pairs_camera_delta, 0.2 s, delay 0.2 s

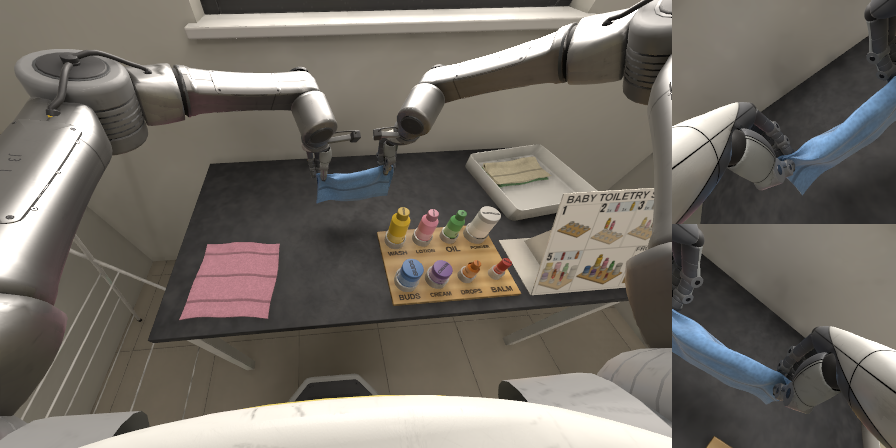R 148 -162 734, 2 71 70, -14 -69 71, 3, tips 18 44 132, 25 63 135, 7 64 135, -11 59 131. L -38 -141 719, 1 71 70, 14 69 -71, 5, tips 18 -44 132, 24 -64 134, 7 -66 135, -11 -61 131. Base. Head -4 52. Camera 691, 0 -61 -79

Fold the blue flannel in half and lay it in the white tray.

R: position x=-2 y=+0 z=-1 grip=-3 thumb thumb_x=+1 thumb_y=+13 thumb_z=-5 index index_x=-2 index_y=-9 index_z=-3 middle middle_x=+0 middle_y=-4 middle_z=-2 ring ring_x=+0 ring_y=+0 ring_z=+0 | L: position x=-2 y=+0 z=+0 rotation rx=+0.0 ry=+0.0 rz=+0.0 grip=-5 thumb thumb_x=+0 thumb_y=-11 thumb_z=-4 index index_x=-1 index_y=+9 index_z=-3 middle middle_x=+0 middle_y=+4 middle_z=-1 ring ring_x=+0 ring_y=+0 ring_z=+0 | base forward=+1 left=-10 turn_left=+0.0
